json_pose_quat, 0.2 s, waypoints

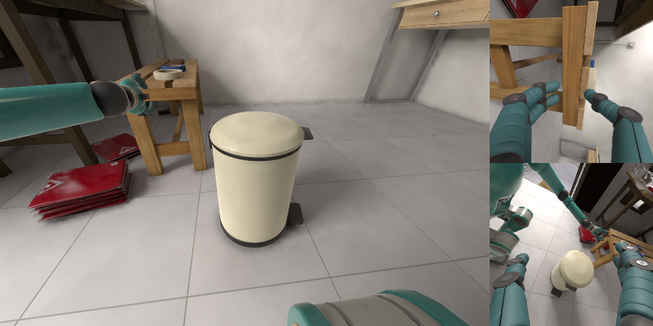R 442 -276 738, 12 82 -55, 90 14 41, 126, tips 0 -75 146, 12 74 147, -12 74 147. L 852 186 407, 98 -3 -21, 21 -1 98, 37, tips 0 28 145, 12 -26 146, -12 -26 146. Camera 187 -16 560, 81 -15 -56, -19 -98 0
{"right": {"position": [0.442, -0.276, 0.738], "rotation": [0.206, -0.498, -0.727, -0.425], "gripper": 0.126, "thumb": [0.000, -0.075, 0.146], "index": [0.012, 0.074, 0.147], "middle": [-0.012, 0.074, 0.147]}, "left": {"position": [0.852, 0.186, 0.407], "rotation": [0.450, 0.559, 0.540, 0.440], "gripper": 0.037, "thumb": [0.000, 0.028, 0.145], "index": [0.012, -0.026, 0.146], "middle": [-0.012, -0.026, 0.146]}}

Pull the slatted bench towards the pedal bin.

{"left": {"rotation": [0.450, 0.559, 0.539, 0.440], "gripper": 0.042, "thumb": [0.000, 0.031, 0.145], "index": [0.012, -0.030, 0.146], "middle": [-0.012, -0.029, 0.147]}}
